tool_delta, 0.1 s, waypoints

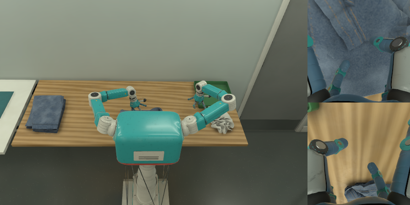R 422 1493 1459, 0 100 -1, -69 -1 -73, 50, tips 0 -32 123, 92 0 112, 0 32 123, -91 0 113. L -66 1564 1420, 27 94 -22, 67 -35 -65, 49, tips 0 32 123, 96 0 109, 0 -31 123, -93 0 112. Base. Camera 1643, 3 71 70, 100 -4 0

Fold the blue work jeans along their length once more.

R499500499500500500499t500500500i504500496m500500500r496500497 L485511501497507485501t500501501i499500500m500500501r497500497 B500500500
